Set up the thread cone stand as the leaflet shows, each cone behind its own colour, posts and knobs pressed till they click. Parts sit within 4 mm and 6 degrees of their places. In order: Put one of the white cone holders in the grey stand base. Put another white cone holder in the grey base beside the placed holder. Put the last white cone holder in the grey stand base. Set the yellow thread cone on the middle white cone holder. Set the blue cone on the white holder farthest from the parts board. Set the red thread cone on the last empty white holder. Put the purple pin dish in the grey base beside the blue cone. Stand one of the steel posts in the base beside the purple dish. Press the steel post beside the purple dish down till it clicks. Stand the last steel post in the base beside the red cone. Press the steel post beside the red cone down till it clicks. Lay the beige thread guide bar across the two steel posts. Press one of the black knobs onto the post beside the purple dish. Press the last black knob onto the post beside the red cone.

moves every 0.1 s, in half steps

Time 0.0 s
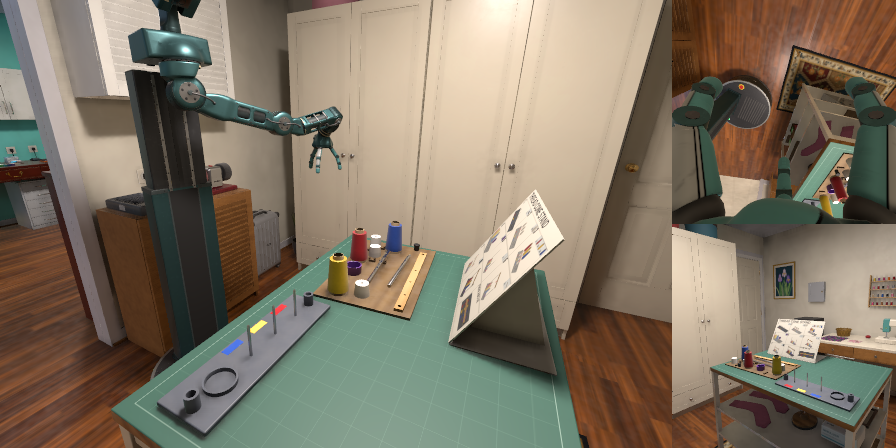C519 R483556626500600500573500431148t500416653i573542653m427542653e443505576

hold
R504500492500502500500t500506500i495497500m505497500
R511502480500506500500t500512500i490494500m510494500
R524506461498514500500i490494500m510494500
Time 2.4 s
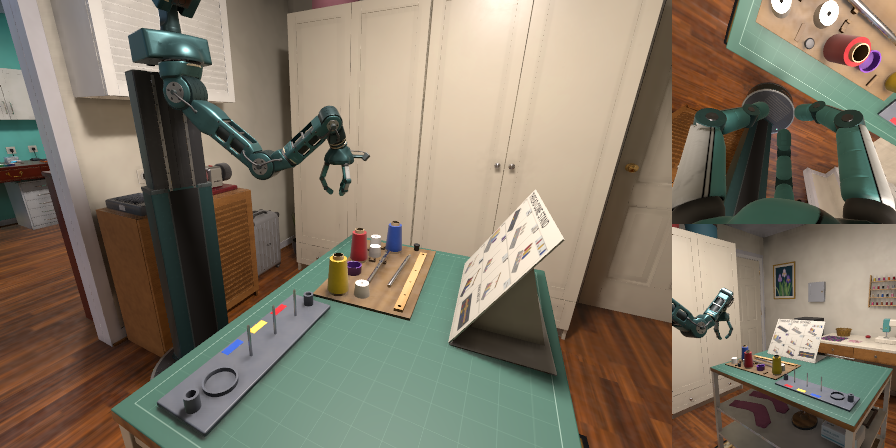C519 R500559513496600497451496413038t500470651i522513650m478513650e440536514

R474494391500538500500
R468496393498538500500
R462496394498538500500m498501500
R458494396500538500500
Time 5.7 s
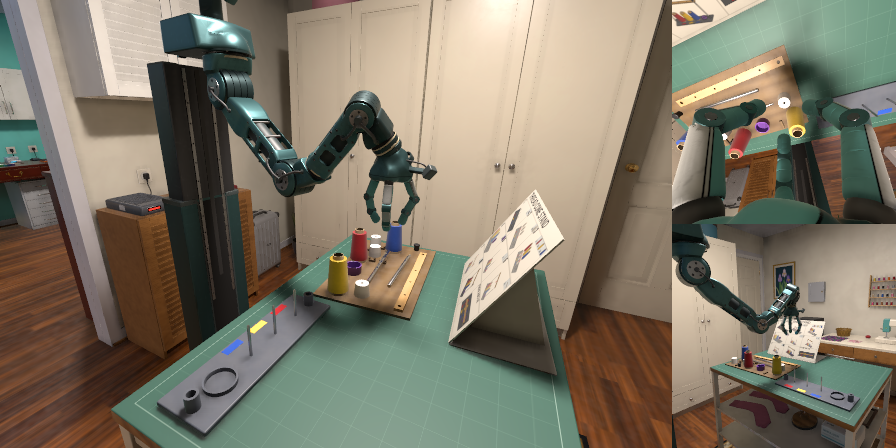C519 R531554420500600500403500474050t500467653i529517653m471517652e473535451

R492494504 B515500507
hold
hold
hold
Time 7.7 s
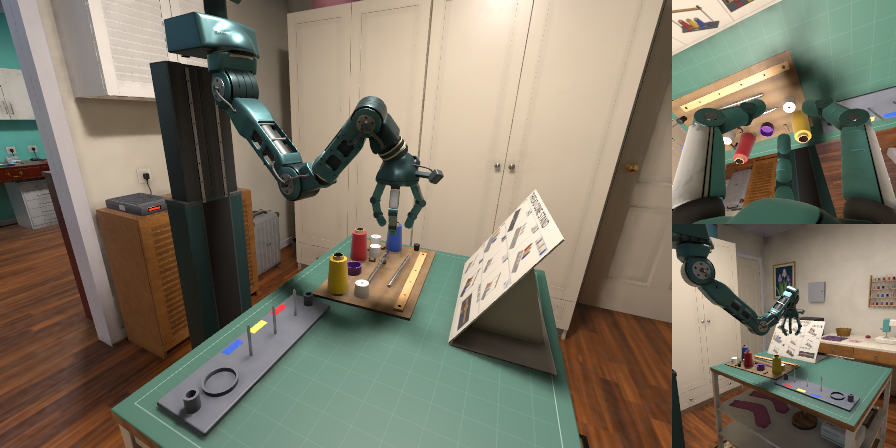C519 R532558421501600500403501477050t500467653i529517653m471517652e474540452

R461570526500520500500
R457578532500522500500
R457582532500518500500
R457582532500514502500
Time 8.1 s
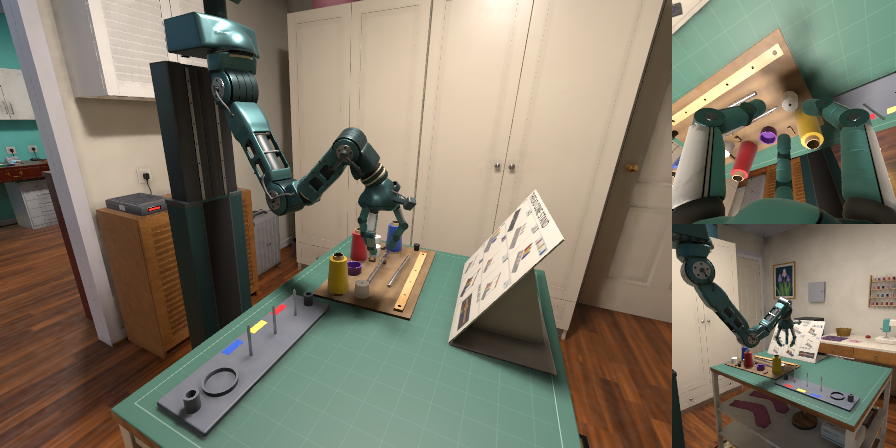C519 R523573428501600500400501491050t500467653i529517653m471517652e463552462

R463574527500510502500
R469562523500506500500
R479542513
R488526508
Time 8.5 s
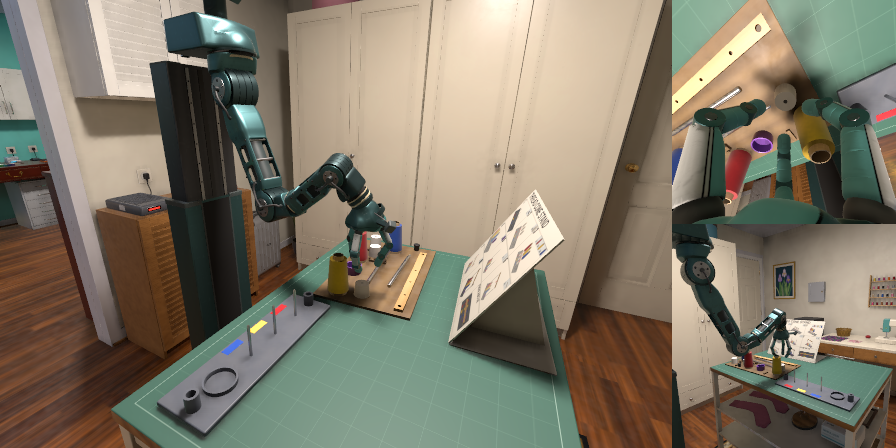C519 R517587432500600500400500496050t500467653i529517653m471517652e454559470

R496514502
hold
R500502500
hold
hold
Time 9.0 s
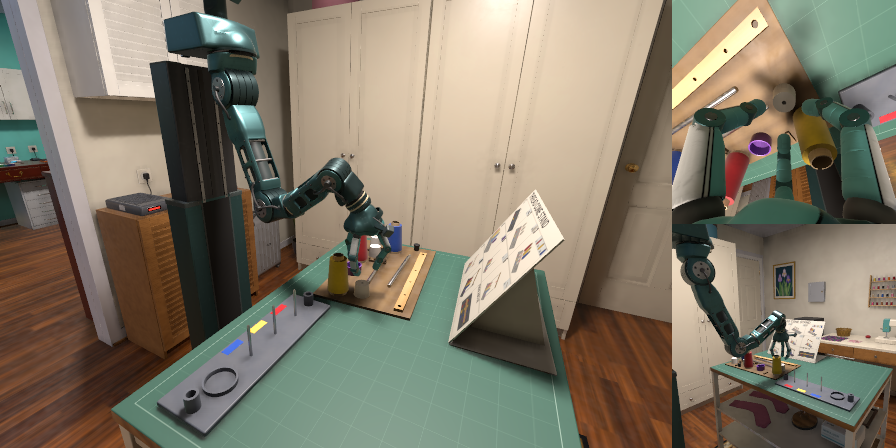C519 R516588433500600500400500496050t500467653i529517653m471517652e453560471

hold
hold
R500520500502502502500
R500542500
R500556500
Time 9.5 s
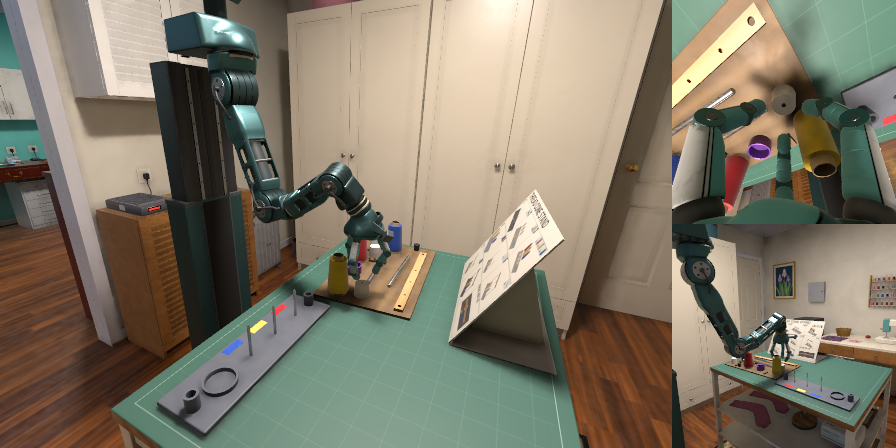C519 R516591433499600500400499497050t500467653i529517653m471517652e452560471

R500556500
R500546500
R500532500
R500516500
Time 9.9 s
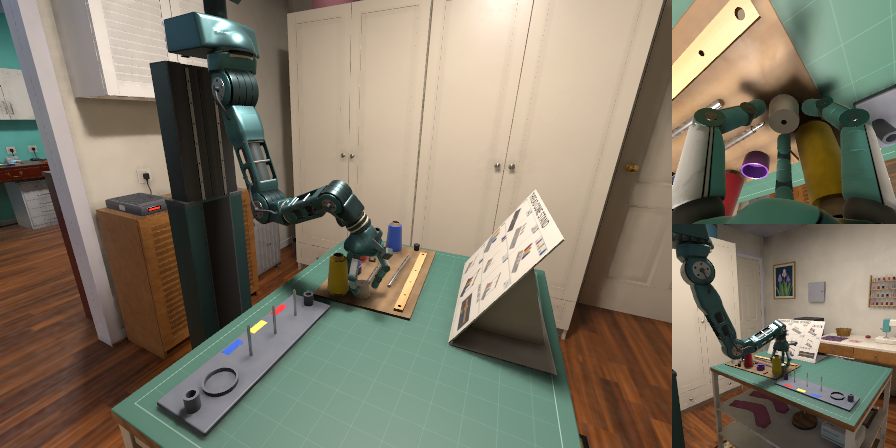C519 R516602433499600501400499497050t500467653i529517653m471517652e450561473

hold
hold
Rt500503500i497498500m502499500
Rt500508500i492496500m507496500
Rt500512500i489494500m510494500
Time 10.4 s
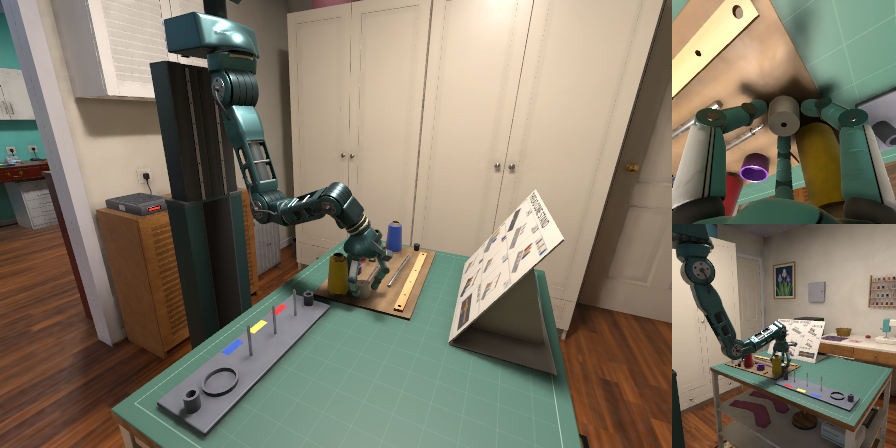C519 R516603433500600500400500497045t500469653i527515653m473516652e450561473

Rt500502499i498499499m502499499
Rt500505498i493496497m507496497
Rt500509496i488493494m512493494
Rt500513495i484491492m516491493
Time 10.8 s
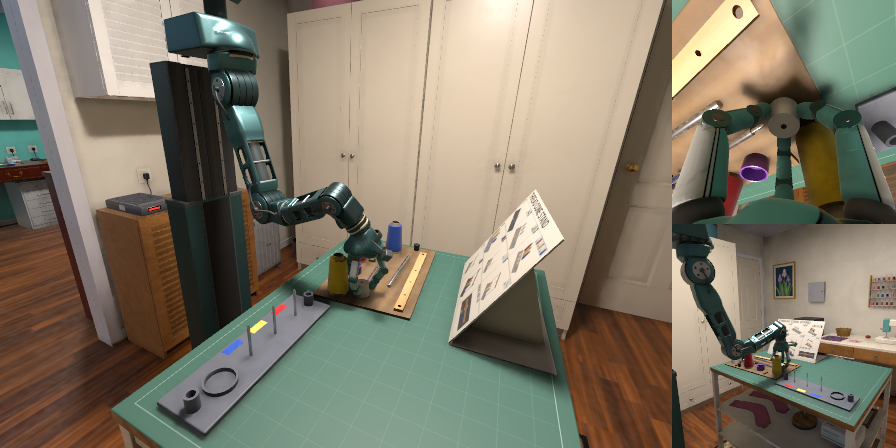C519 R516603433500600500400500497034t500475652i521512652m478513651e450561473

Rm514492494
hold
hold
R502490498i486492494
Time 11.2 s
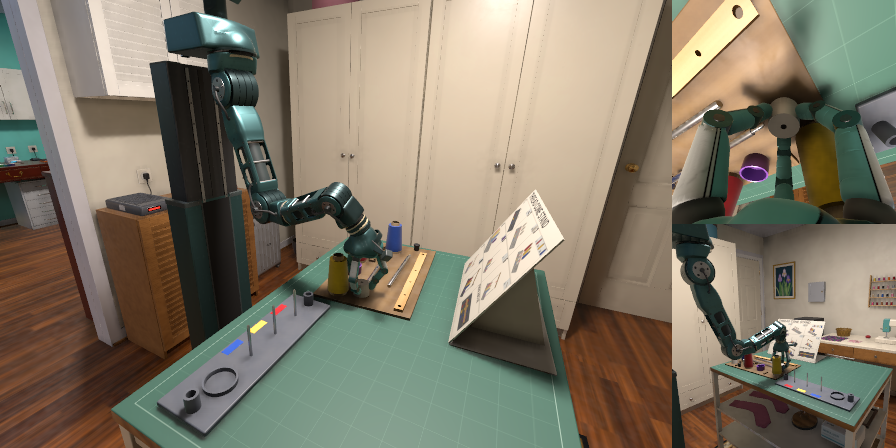C519 R516603433500600500400500497032t500476651i521512651m479512651e450561473

R506478494
R513464484502502502500
R513454473504506504500
R504452452504510504500
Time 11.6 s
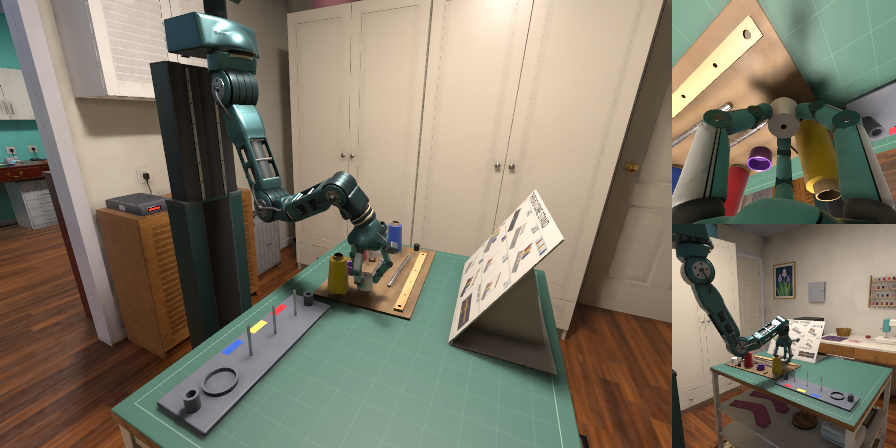C519 R518595429498600502400498500032t500476651i521512652m479512651e454559470

R488454437502516502500
R467458427498520500500
R445462422496524498500
R431466421496526496500
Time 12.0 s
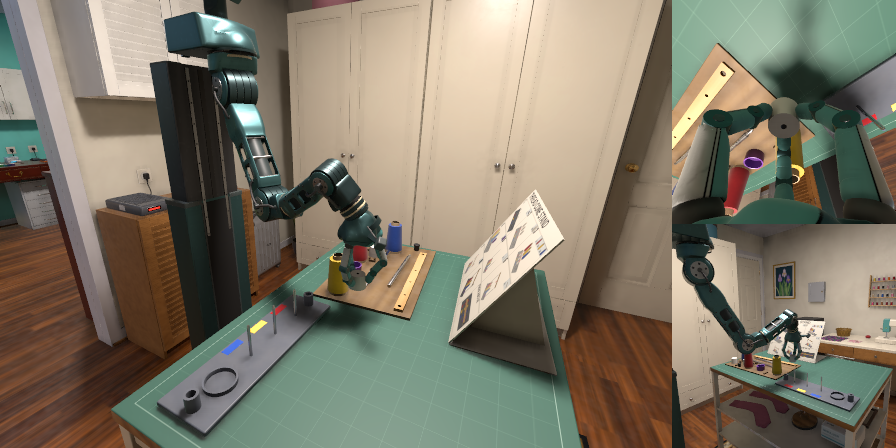C519 R510586413499600501401499515032t500476651i521512652m479512651e455556462

R427468423496526496500
R425472427496526498500
R421474429496526500500
R419478431496526500500
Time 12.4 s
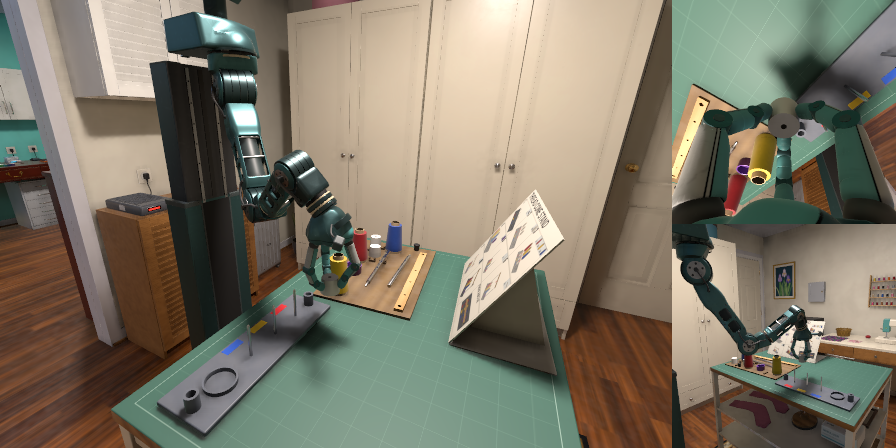C519 R493581398501600499406501534032t500476651i521512652m479512651e449555456

R417480431498528500500
R413486434500528502500
R410488436502528502500
R410490440502528502500
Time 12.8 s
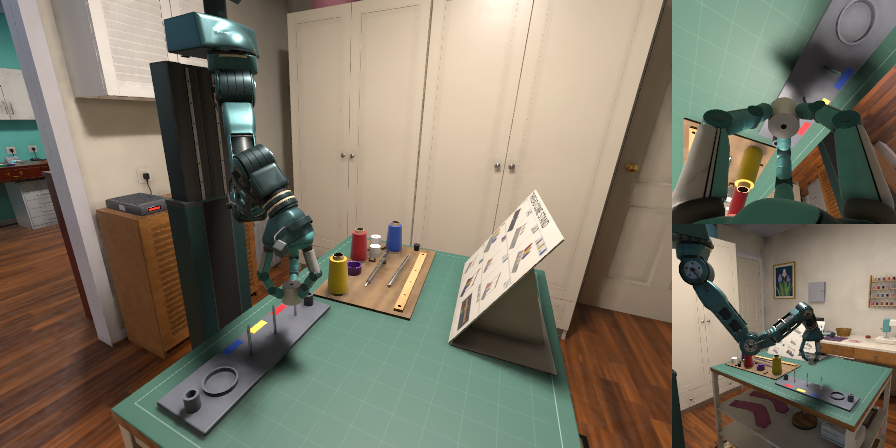C519 R475578384501600499415501552032t500476651i521512652m479512651e442553449

R410492446502528502500
R422498457500524500500
R437506467500518500500
R461510482500510502500
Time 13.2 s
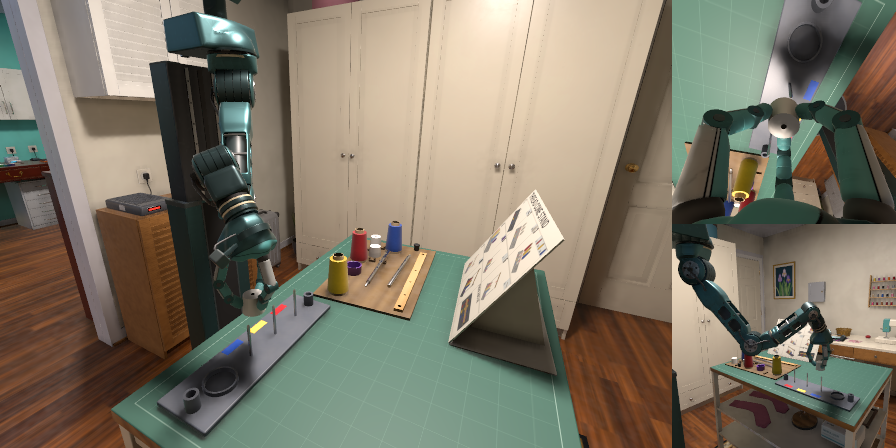C519 R461578376501600500423500564032t500476651i521512652m479512651e436551445

R480510491500506502500
R492508498
hold
R500500500
hold
R500500500
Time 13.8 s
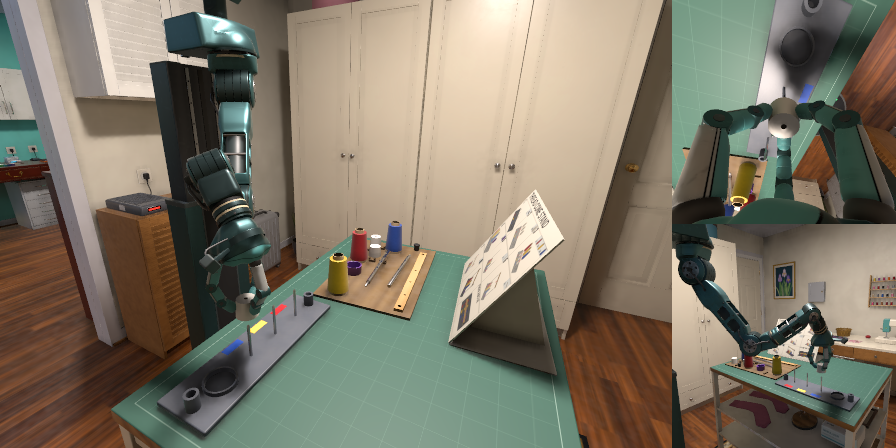C519 R458579375500600500425500566032t500476651i521512652m479512651e435551445

hold
hold
R500518498
R500534498
R498538498
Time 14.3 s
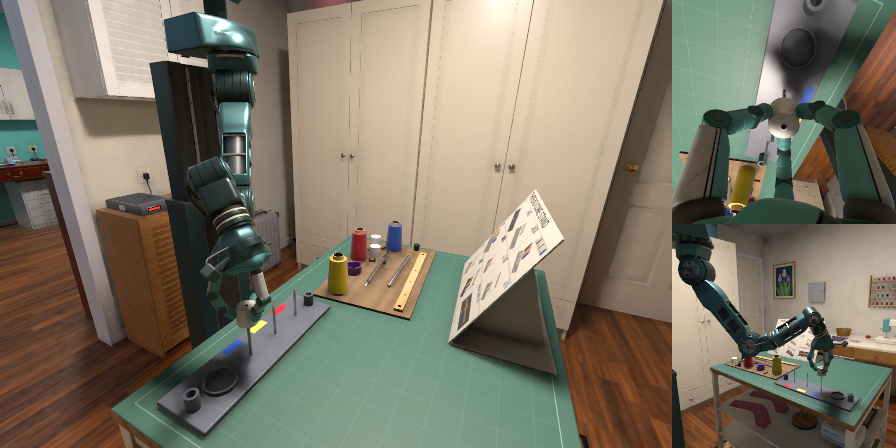C519 R458584375500600500425500566032t500476651i521512652m479512651e435552446

R500534498
R500540500
R500550502
R500560500
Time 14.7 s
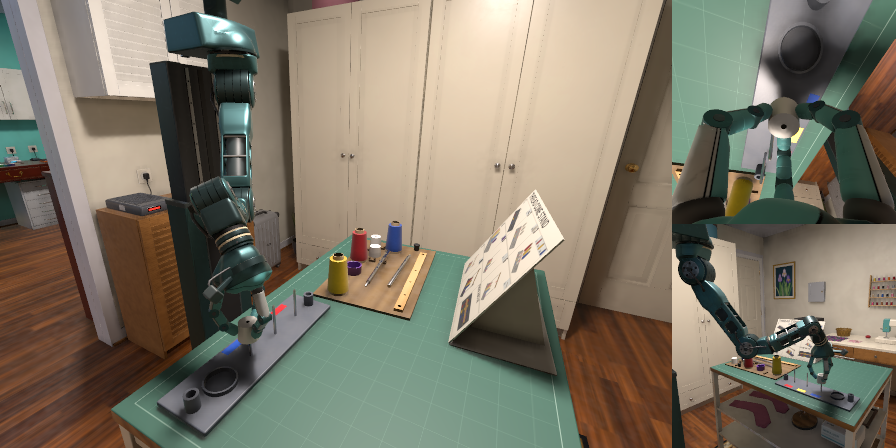C519 R458593375500600500425500566032t500476651i521512652m479512651e434554448

R500562500
R500550500
R500534500
R500516500
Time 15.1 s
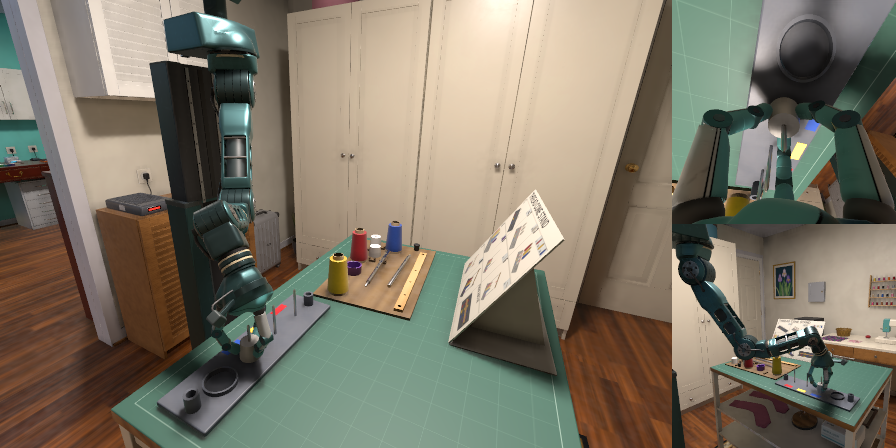C519 R458602374500600500425500566032t500476651i521512652m479512651e434555450

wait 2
Rt500505498i493496497m507496497
Rt500501500i499500500m501500500
Rt500499500i501500500m499500500
Rt500498500i501501500m499501500
Rt500498500i502501500m498501500
Rt500497500i502501500m498501500
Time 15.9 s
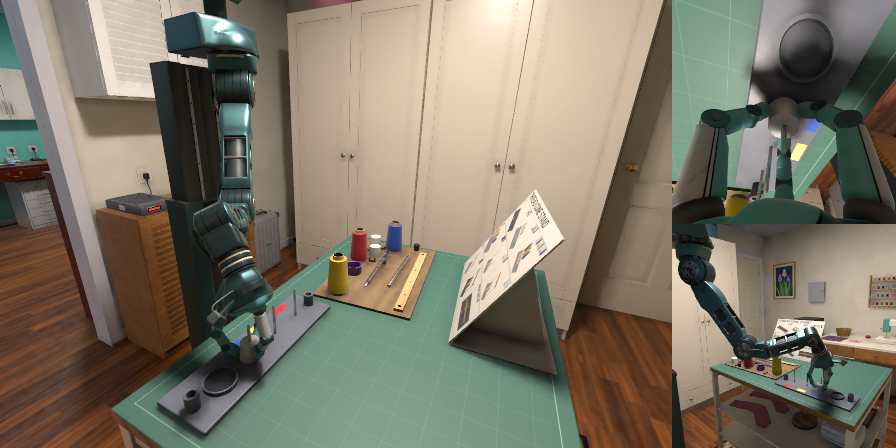C519 R458602375500600500425500566037t500473652i523513652m477513652e434555450

Rt500497500i503502500m497502500
Rt500497500i503502500
Rt500497500i503502500m497501500
Rm498501501
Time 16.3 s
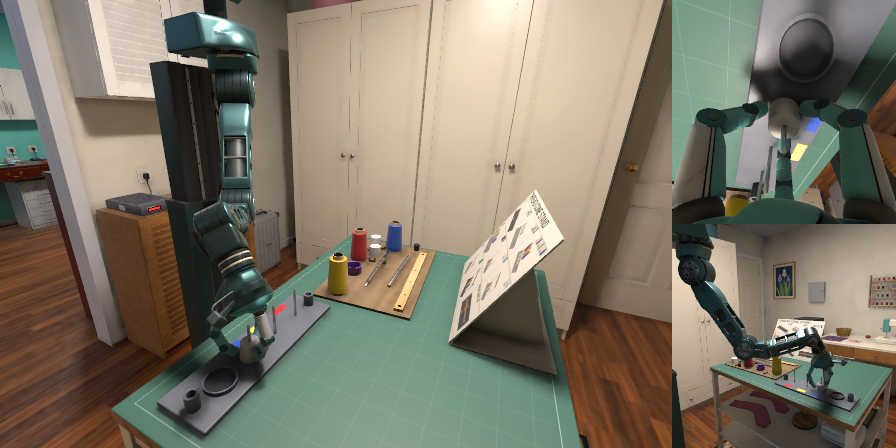C519 R458603375500600500425500566044t500470652i526515652m474515652e434555450

Rt500498501
hold
Ri501501500
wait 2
R500496500
R500488500e500488500
R500480500e500480500
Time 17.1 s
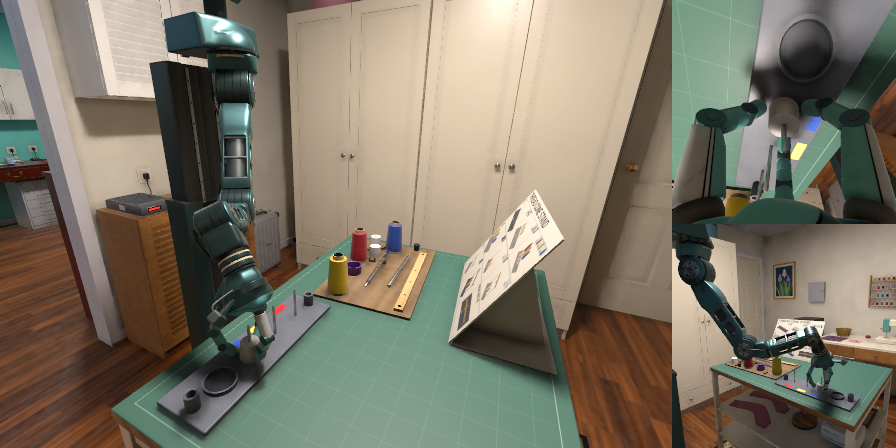C519 R458601375500600500425500566048t500468653i528516652m472516652e434554450

R500484500e500482500
hold
hold
hold
hold
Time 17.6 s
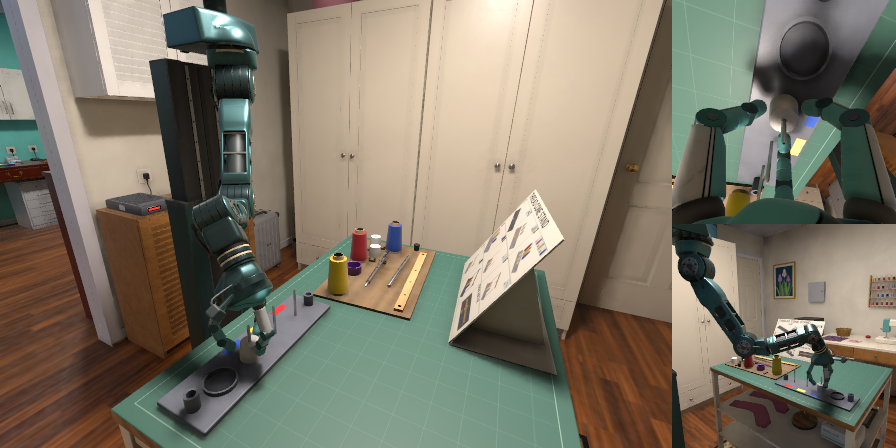C519 R458599375500600500425500566048t500468653i528516652m472516652e434552450

R500488500
R502472500500498500500
R506456502500494500500
R512446508500488500500
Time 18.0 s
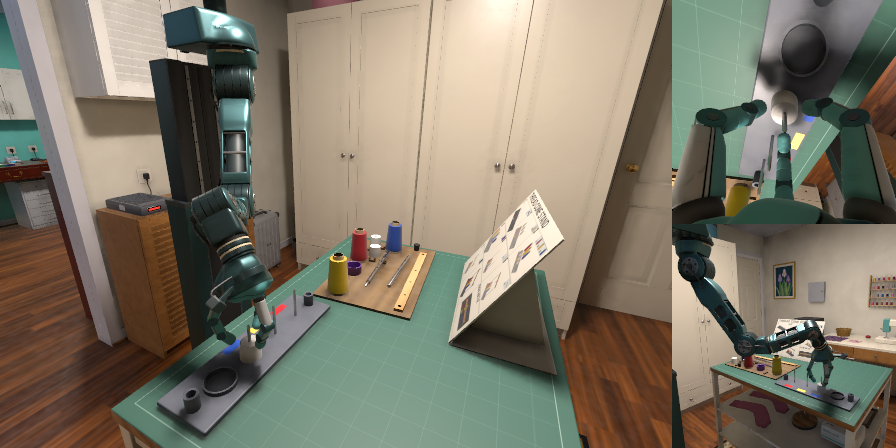C519 R458594375500600500424500565048t500468653i528516652m472516652e434552449

R517440517500480502500
R521442525500472504500t500499500m499501500
R525448531500466506500
R531456533500464506500
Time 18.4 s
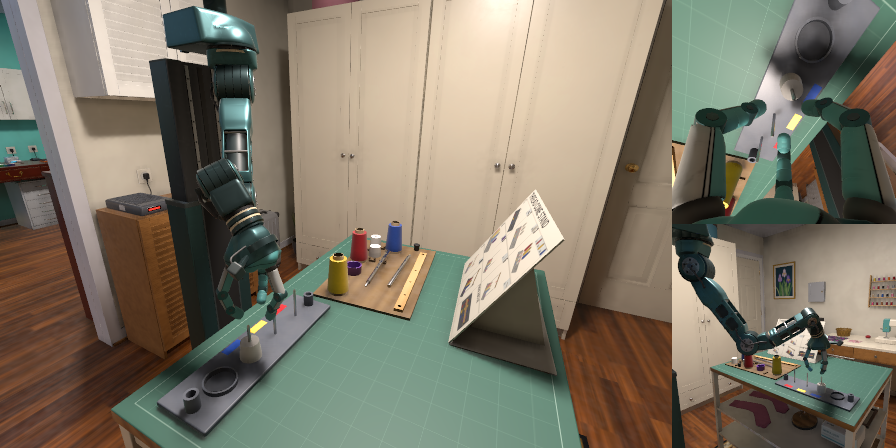C519 R462583379497600499413498549049t500467653i528516652m472516653e436551448

R543466536500462504500
R555474538500462504500
R568484543500462502500
R582492547498462502500
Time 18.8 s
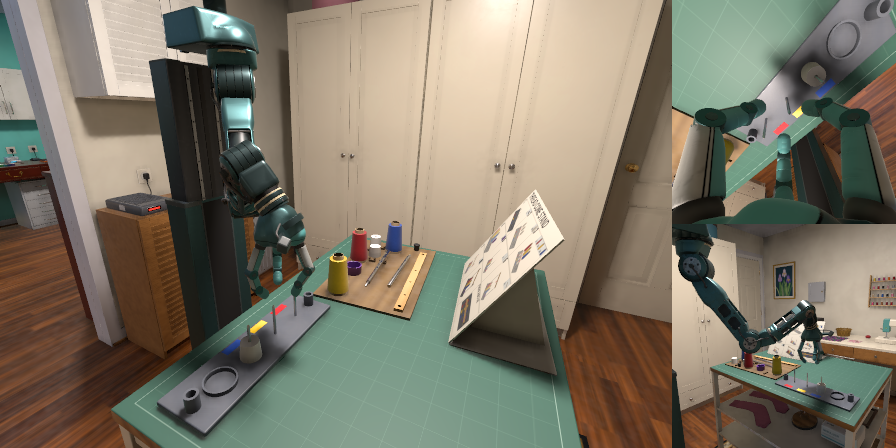C519 R473577387495600497403496524049t500467653i528516652m471517653e441550448

R588498554498462500500
R590500558498462500500
R588500562498462500500
R583498565498462498500
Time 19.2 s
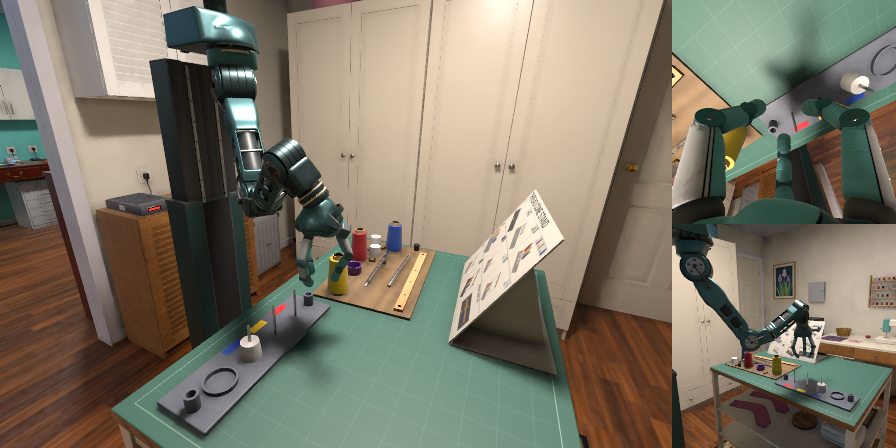C519 R492576399495600494400495496049t500467653i528516652m471517653e449550452

R579498569498460498500
R577500573498460498500
R573500577498462498500
R569500581500462498500
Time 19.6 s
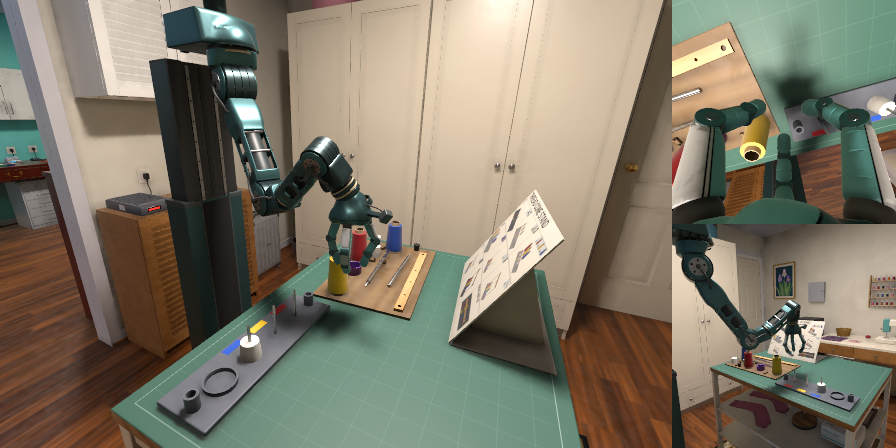C519 R508576414499600491405496468049t500467653i528516652m471517653e456551458

R565498583500462498500
R561498584498462498500
R557498588498462498500
R552498592498462498500
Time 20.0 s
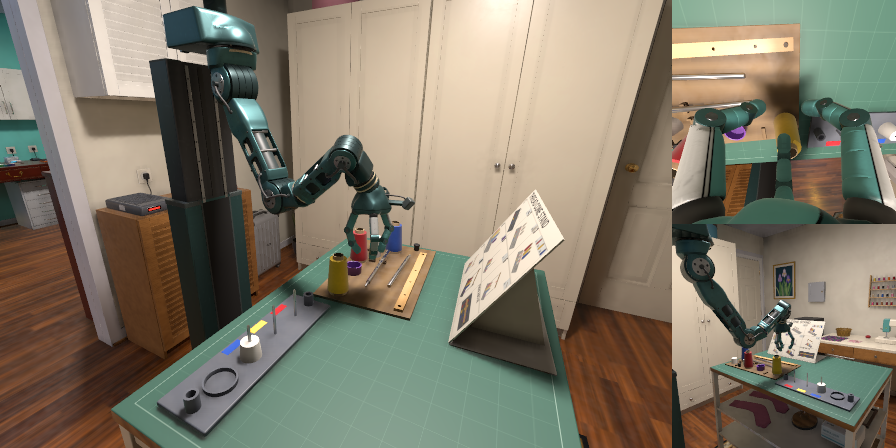C519 R522576432502599489418496443049t500467653i528516652m471517653e462551464

R546498594498462498500
R540500590498464498500
R524500557500478498500
R509500520502492498500
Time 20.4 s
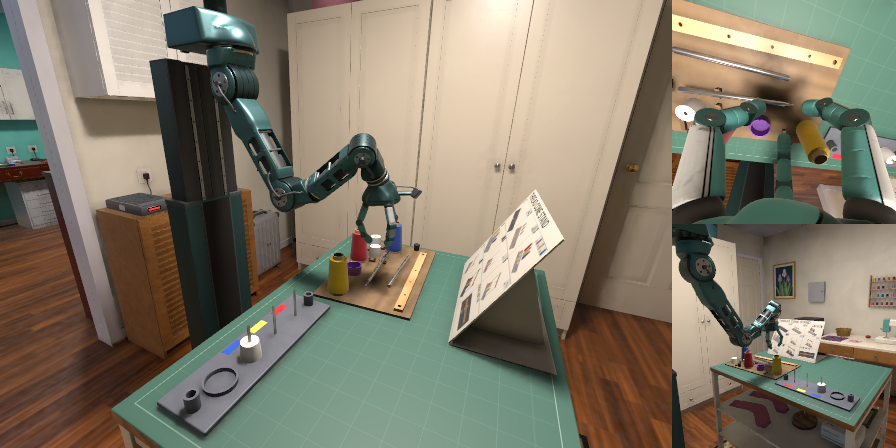C519 R530576449506599489433495426049t500467653i528516652m471517653e465551471

R500500500
hold
hold
hold
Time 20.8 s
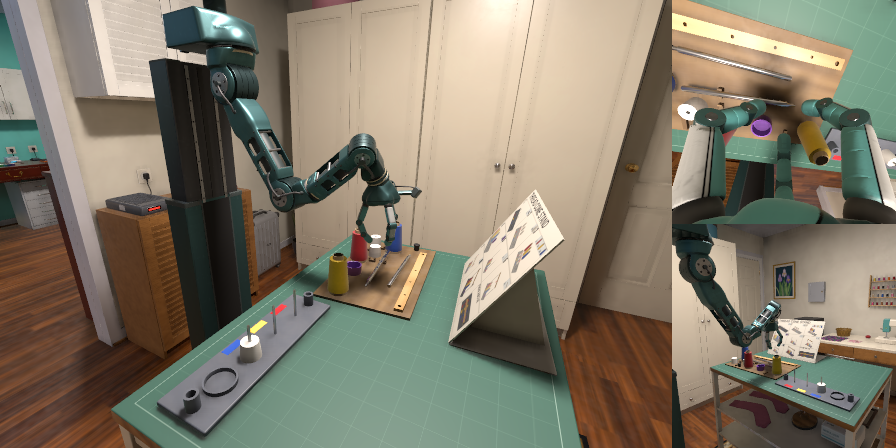C519 R530576449507599490434497425049t500467653i528516652m471517653e465551470

R514500541498484498500
R525498581498468498500
R528498603498462498500
R524498603498462498500
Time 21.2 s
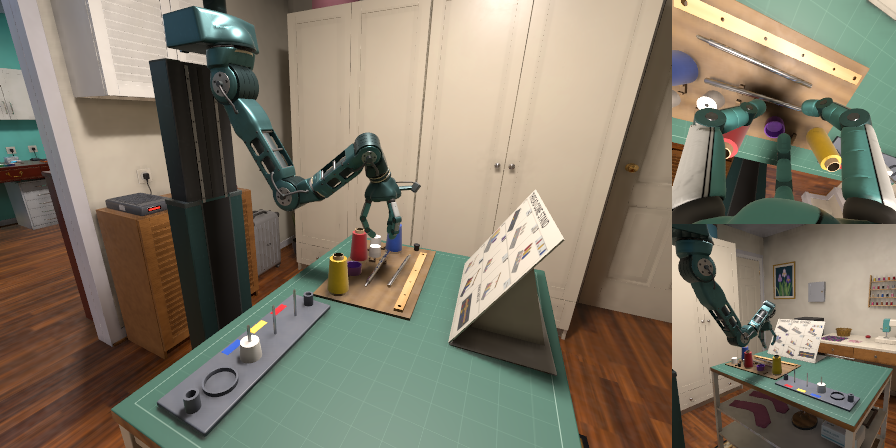C519 R534576462510599490448496415049t500467653i528516652m471517653e467552475

R518500605500462496500
R514498605500462496500
R508498602500462496500
R502498602500460496500
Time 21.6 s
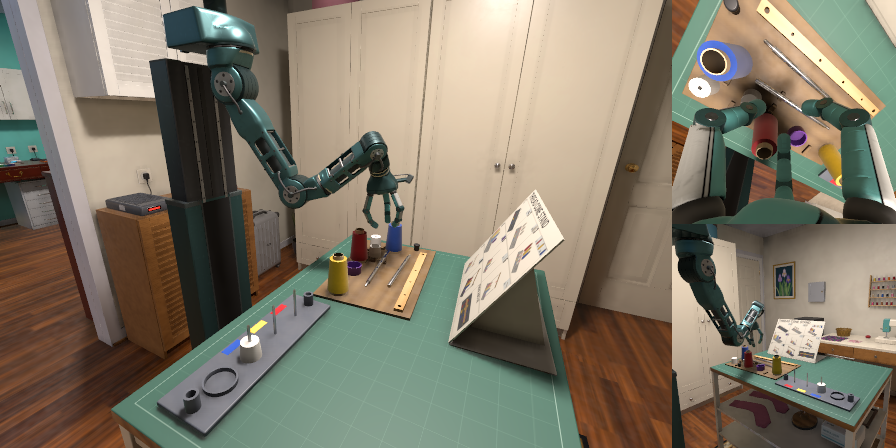C519 R538575484515599492473496404049t500467653i528516652m471517653e469552484

R496500604500462498500
R494500602500462496500
R492506592502462496500
R491516578502462496500
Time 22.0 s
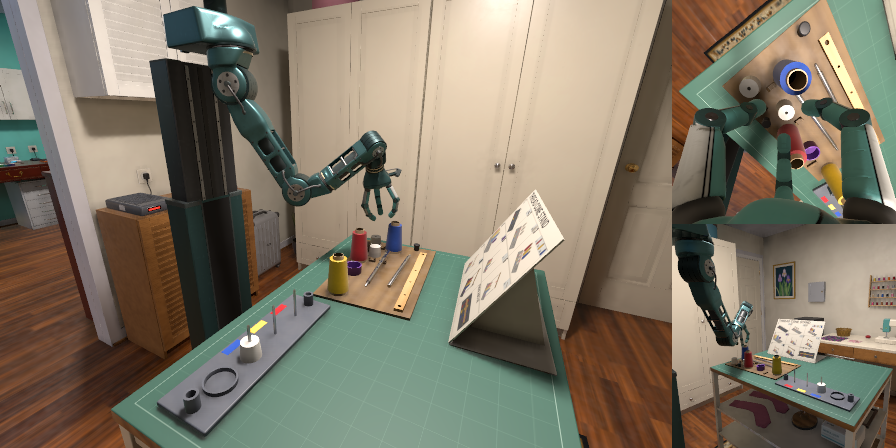C519 R537576505519598497501496400049t500467653i528516652m471517653e469552491

R492528560500462498500
R494540544500462498500
R497546532502466500500
R497544522502474504500
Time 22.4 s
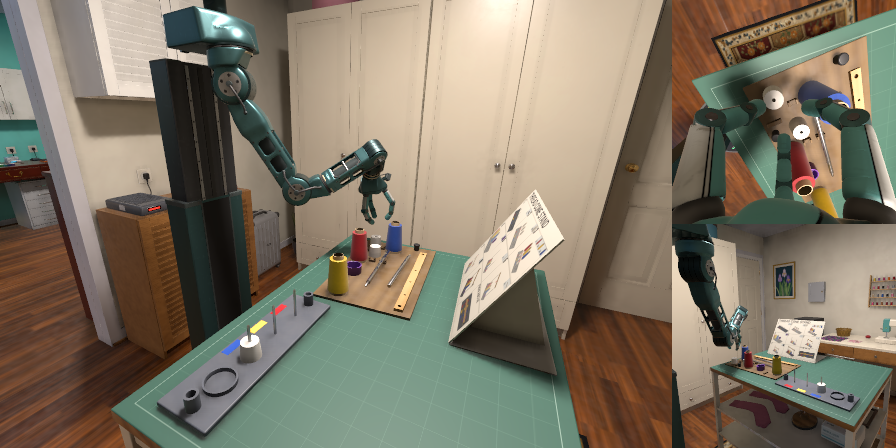C519 R536583516520598502527496404049t500467653i528516652m471517653e468553495

R497532514502484504500
R500520506500492504500
R500510502
R500504500500498502500
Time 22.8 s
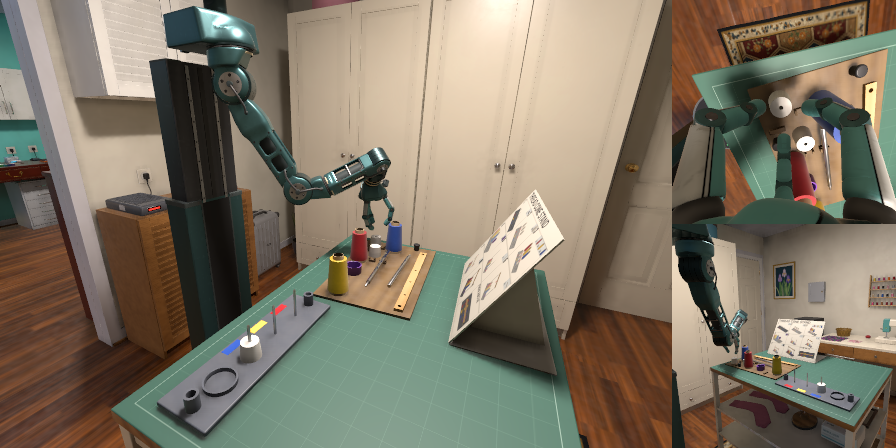C519 R535588518517598504535497406049t500467653i528516652m471517653e469553496

hold
hold
hold
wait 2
R502514498498500508500
